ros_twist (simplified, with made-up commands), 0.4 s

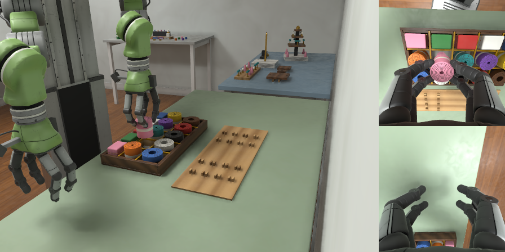R 403 -377 81, 0 0 -100, -97 -26 0, 61, tips 19 -39 146, 18 39 147, -18 38 147, -18 -38 146. L 342 -40 107, 0 1 -100, -26 97 1, 29, tips 19 23 146, 18 -22 146, -18 -22 146, -18 22 146. Base. Camera 1001 -631 439, -59 71 -38, 78 63 -3

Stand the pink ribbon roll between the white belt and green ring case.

right_twist: {linear: {x: 0.000, y: 0.000, z: 0.000}, angular: {x: 0.00, y: 0.00, z: 0.00}}
right_gripper: {position: 0.061}
right_thumb: {thumb_x: 0.000, thumb_y: 0.000, thumb_z: 0.000}
right_index: {index_x: 0.000, index_y: 0.000, index_z: 0.000}
right_middle: {middle_x: 0.000, middle_y: 0.000, middle_z: 0.000}
right_ring: {ring_x: 0.000, ring_y: 0.000, ring_z: 0.000}
left_twist: {linear: {x: -0.002, y: -0.004, z: -0.008}, angular: {x: 0.00, y: 0.00, z: 0.00}}
left_gripper: {position: 0.014}
left_thumb: {thumb_x: 0.000, thumb_y: 0.000, thumb_z: 0.000}
left_index: {index_x: 0.000, index_y: 0.000, index_z: 0.000}
left_middle: {middle_x: 0.000, middle_y: 0.000, middle_z: 0.000}
left_ring: {ring_x: 0.000, ring_y: 0.000, ring_z: 0.000}
cmd_vel: {linear: {x: 0.000, y: 0.000}, angular: {z: 0.000}}
